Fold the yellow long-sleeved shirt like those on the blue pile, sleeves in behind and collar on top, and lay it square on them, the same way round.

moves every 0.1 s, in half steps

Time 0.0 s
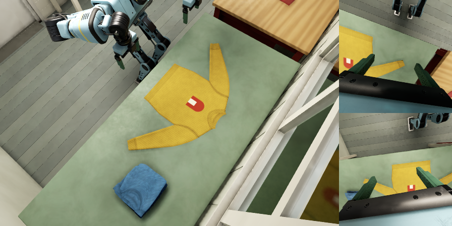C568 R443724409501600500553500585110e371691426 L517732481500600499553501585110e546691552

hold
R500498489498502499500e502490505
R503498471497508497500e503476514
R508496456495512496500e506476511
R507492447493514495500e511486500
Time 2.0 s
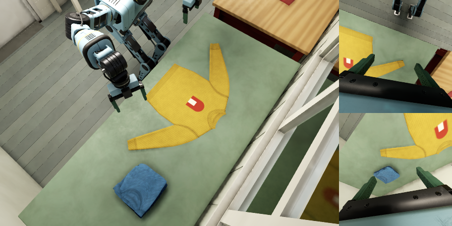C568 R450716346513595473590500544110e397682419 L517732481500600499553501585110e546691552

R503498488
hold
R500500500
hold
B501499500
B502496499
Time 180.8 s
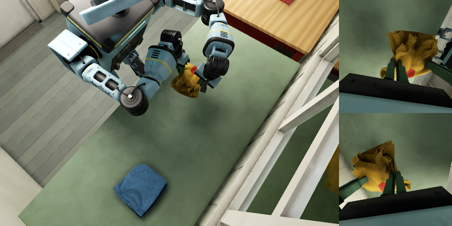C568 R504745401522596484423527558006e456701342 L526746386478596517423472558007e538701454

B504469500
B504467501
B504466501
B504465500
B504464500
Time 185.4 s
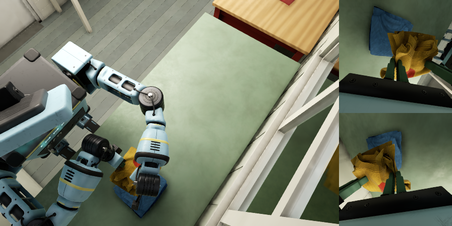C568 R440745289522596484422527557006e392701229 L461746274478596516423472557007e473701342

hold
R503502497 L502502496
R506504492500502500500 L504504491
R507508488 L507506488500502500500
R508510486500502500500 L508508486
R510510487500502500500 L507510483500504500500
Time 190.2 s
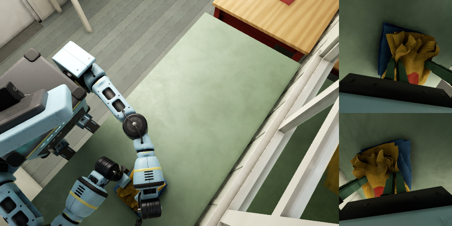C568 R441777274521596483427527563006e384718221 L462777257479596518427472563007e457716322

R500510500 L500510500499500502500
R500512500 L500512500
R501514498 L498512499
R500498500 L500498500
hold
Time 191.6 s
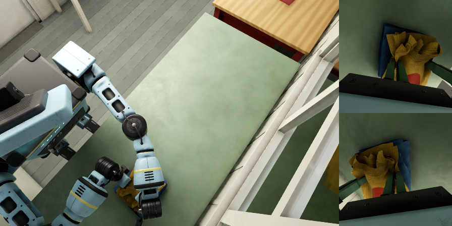C568 R441778274521596483427527563006e384719221 L462778257478596518427472563012e456716321

R497498501500500500512 L503498497500500500506
R497498503 L503498497
R497498503500500500514 L503498497500500500505
R497498503 L503498497
R497498503500500500506 L503498497500500500506
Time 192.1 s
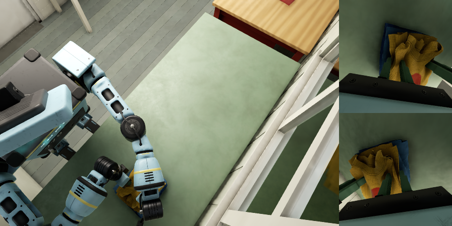C568 R440777274521596483427527563023e384719221 L463778256478596518427472563023e455716320

R496498505 L504498495
R494498504500500500505 L506498496500500500505
R495498502 L505498498
R495498502500500500506 L503498497500500500506
R496498505 L504498495
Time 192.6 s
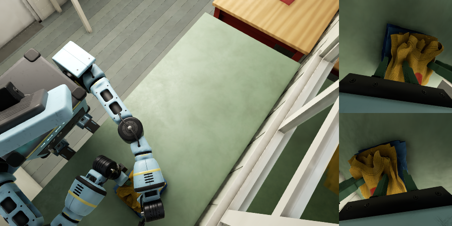C568 R439777275521596483427527563040e384719221 L464777255478596518427472563040e452716318

R496500505500500500505 L506498496500500500505
R495500502 L505498498
R495498502 L503498497
hold
hold
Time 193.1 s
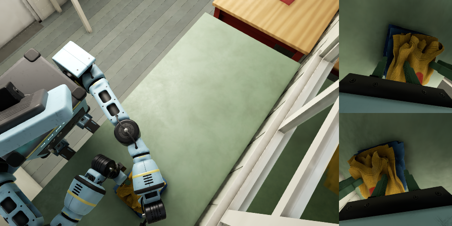C568 R438776276521596483427527563045e384719221 L465777254478596518427472563045e449715315

hold
R497500503503500503500 L503500497497500497500
R493500506504500506500 L507500494496500494500
R493500506505500509500 L509500495495500491500
R493500506506498507500 L509500495495500491500
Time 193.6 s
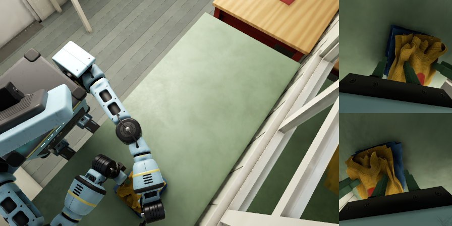C568 R437776277517597485426523564045e384719221 L466777253482597516426476564045e452715317

R491500507506498507500 L509500495494500493500
R491498507506500507500 L508500492494500493500
R493498506505502509500 L507498494494500493500
R494500504505500509500 L507498494494500493500
R491500505506500507500 L509500495494500493500
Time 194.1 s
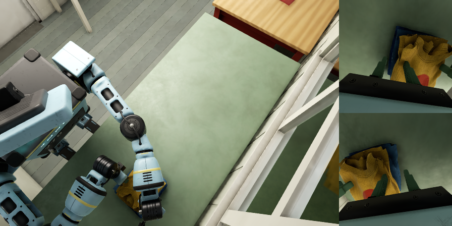C568 R435776279510599491425514564045e383720221 L468776252489599510425485564045e455714320

R491498505506500507500 L509500493494500493500
R491498505506500507500 L509498493494500493500
R493498506506500507505 L509496495494500493505
R494488504504500506500 L506488496496500494500
R496476505500500504507 L503478497498500495505
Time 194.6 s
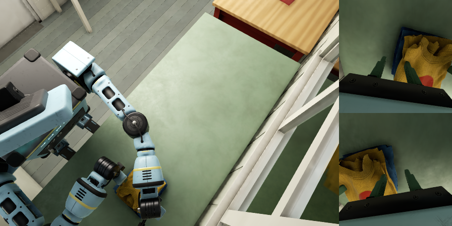C568 R432775280504600496424506565050e383720221 L471775250495600505424493565050e458713322

R497472503501500503500 L503472497
R497472503502500501505 L503470497498500499505
R497472501501500503500 L503472497498500499500
R495470502501500503510 L502472496499500497510
R494466498 L498466495
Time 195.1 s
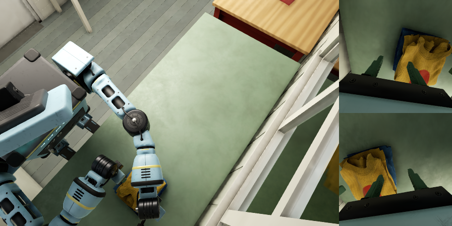C568 R431767281502600497424503565070e384716221 L472767249497600504424495565070e459708323

R490464492500500500510 L490462494500500500510
R489462489e492474488 L485464494500500500500
R490462492502500501509e493472491 L486462492500500500510
R490462492 L486462492
R489464489500500500510 L485462494500500500510
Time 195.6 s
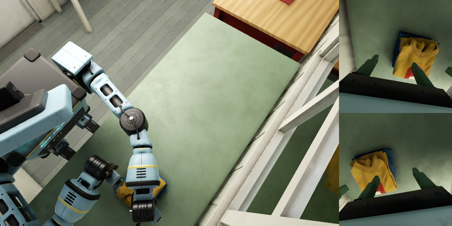C568 R429756279502600498424503565090e382710218 L468757247497600504424496565090e457703321

R489462489 L487462495
R490462492499500502510 L488462493500500500510
R490462492 L488462493
R490466492500500500500 L488466493
R493478495 L491478496
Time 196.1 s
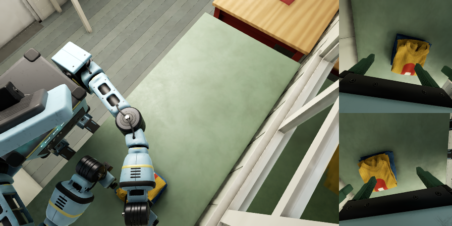C568 R426746276502600498424503565110e380705216 L465747245498600504424496565110e455697320

hold
hold
hold
R497496501e500488500 L499494513
R493490501e495478496 L496488526
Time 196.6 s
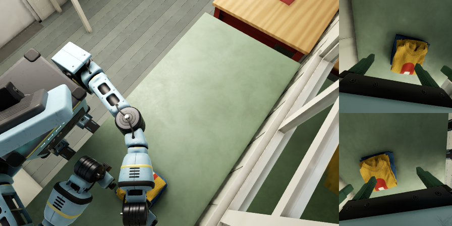C568 R425745276502600498424503565110e379703216 L464745246498600504424496565110e456697321

R488486502e492472494 L494484536
R486484503e493474497 L491482542
R483484504e494480498 L492480546
R484482502 L491478548
R484482502 L490476550
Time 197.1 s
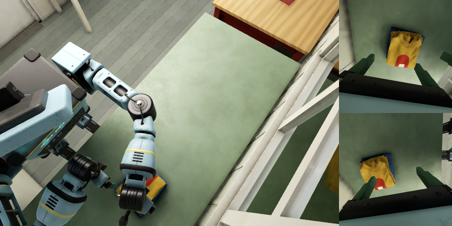C568 R422740277502600498424503565110e378697215 L462740258498600504424496565110e467694333

R483480504 L489474552
R481480503 L490478554
R481480503 L491478553
R486482503 L492478546
R486484503 L491480542
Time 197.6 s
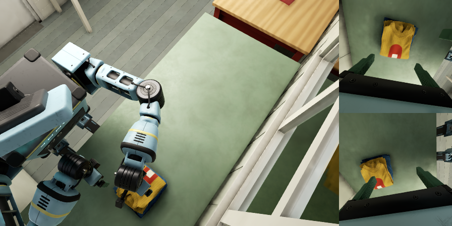C568 R417735278502600498424503565110e376694214 L459733272498600503424496565110e474691345

R488486502 L494484536
R490490502 L494486530
R493494501 L496492516
R498498499 L500498504
L500500500
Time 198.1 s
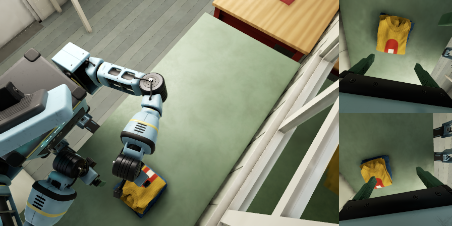C568 R415733278502600498424503565110e375693214 L458731278498600504424496565110e476690350

hold
hold
hold
hold
hold
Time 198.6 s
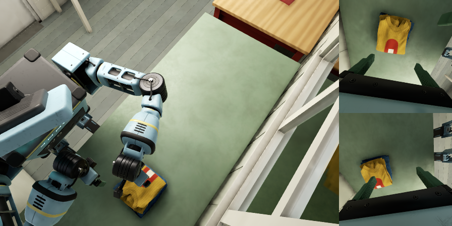C568 R415733278502600498424503565110e375693214 L458731278498600504424496565110e476690350

hold
hold
hold
hold
hold
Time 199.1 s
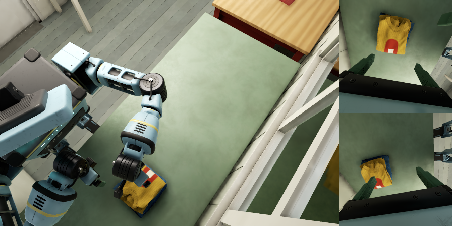C568 R415733278502600498424503565110e375693214 L458731278498600504424496565110e476690350

done
